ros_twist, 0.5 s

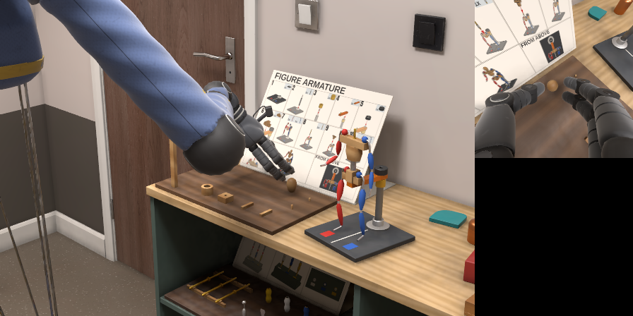R 796 -165 85, 54 -37 -76, -57 -82 0, 33, tips 0 -29 177, 15 27 178, -15 27 178. Base. Camera -439 -1601 825, 56 75 -35, 80 -61 -1

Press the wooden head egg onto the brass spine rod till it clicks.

twist: {linear: {x: 0.002, y: -0.002, z: -0.012}, angular: {x: 0.01, y: 0.01, z: 0.00}}
gripper: {position: 0.033}
thumb: {thumb_x: 0.000, thumb_y: 0.000, thumb_z: 0.000}
index: {index_x: 0.000, index_y: 0.000, index_z: 0.000}
middle: {middle_x: 0.000, middle_y: 0.000, middle_z: 0.000}
cmd_vel: {linear: {x: 0.000, y: 0.000}, angular: {z: 0.000}}
